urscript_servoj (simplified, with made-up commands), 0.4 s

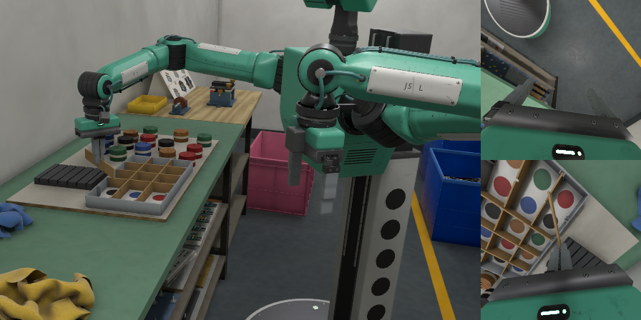R joints 97 37 -103 86 -83 81 -62, 663 -211 108, 0 1 -100, 94 34 0, 2. L joints 32 108 -16 126 113 -94 30, 356 467 268, 0 0 -100, 0 100 0, 110. Torso joints 572. Base. Camera 726 1153 594, -32 -89 -34, -95 32 5
right: servoj([1.6955, 0.6407, -1.7977, 1.5009, -1.4572, 1.4196, -1.0742])
right: rq_move(251)
left: servoj([0.5527, 1.8882, -0.2777, 2.2029, 1.9642, -1.6415, 0.5170])
left: rq_move(0)
set_torso([0.572])
set_base([0.000, 0.000, 0.0000])

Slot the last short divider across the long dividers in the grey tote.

right: servoj([1.7055, 0.6213, -1.8034, 1.6049, -1.4656, 1.4091, -1.2641])
right: rq_move(255)
left: servoj([0.5529, 1.8880, -0.2790, 2.2034, 1.9633, -1.6404, 0.5171])
set_base([0.000, 0.000, 0.0002])
